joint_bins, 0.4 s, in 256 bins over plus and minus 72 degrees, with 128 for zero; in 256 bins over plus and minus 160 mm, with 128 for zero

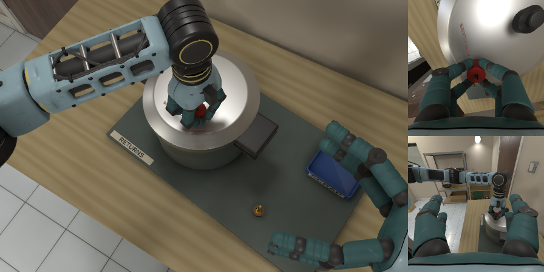R joints 33 19 -1 102 -74 89 -134, 476 -90 436, -1 100 -7, 100 1 -4, 112, tips 19 -66 131, 19 66 131, -19 66 131, -19 -66 131. L joints 78 20 -73 61 74 -95 -158, 588 132 211, 0 0 -100, 96 -29 0, 6, tips 19 11 130, 19 -11 130, -19 -8 130, -19 9 131. Torso joints 794. Base. Camera 344 -61 807, 32 24 -92, 52 -86 -5

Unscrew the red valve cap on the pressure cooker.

128 128 128 128 128 128 128 255 128 128 128 128 128 128 128 128 128 128 128 128 127 128 129 129 127 127 200 0 128 127 128 128 129 128 128 128 128 128 127 127 128 128 128 128
